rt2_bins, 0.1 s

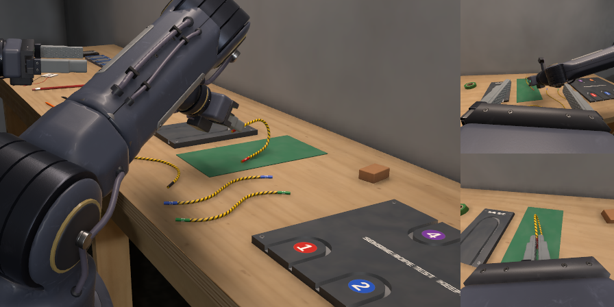R 592 274 938, 81 20 -55, 25 -97 0, 4. L 303 334 1088, 96 -29 -7, -29 -96 -2, 110. Camera -56 -727 1282, 51 80 -32, 84 -54 0

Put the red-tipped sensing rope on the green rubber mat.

0 126 134 121 128 128 128 254 128 128 128 128 128 128 0
